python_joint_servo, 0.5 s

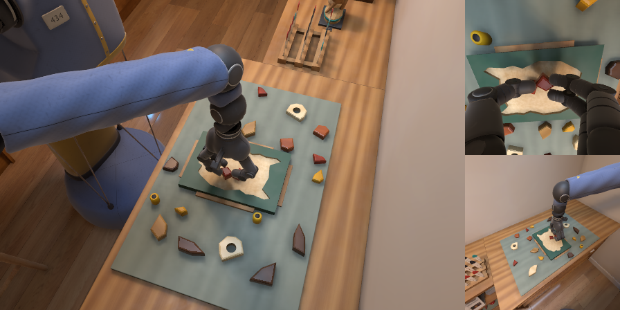R joints 112 32 -115 108 -72 14 -18, 734 -140 66, -1 0 -100, -100 -4 1, 20, tips 0 -23 159, 15 20 161, -15 20 160. Torso joints 611. Base. Camera 980 -578 893, -26 49 -83, 88 47 0
arm.servo_j([1.950, 0.553, -2.007, 1.884, -1.260, 0.239, -0.313])
arm.gripper.move(0.020)
arm.move_thumb(0.000, -0.023, 0.159)
arm.move_index(0.015, 0.020, 0.161)
arm.move_middle(-0.015, 0.020, 0.160)
torso.move(0.611)
base.move(0.000, 0.000, 0.000)

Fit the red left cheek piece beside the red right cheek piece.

arm.servo_j([1.942, 0.442, -2.009, 1.808, -1.229, 0.261, 0.115])
arm.gripper.move(0.006)
arm.move_thumb(0.000, -0.016, 0.155)
arm.move_index(0.015, 0.014, 0.158)
arm.move_middle(-0.015, 0.014, 0.158)
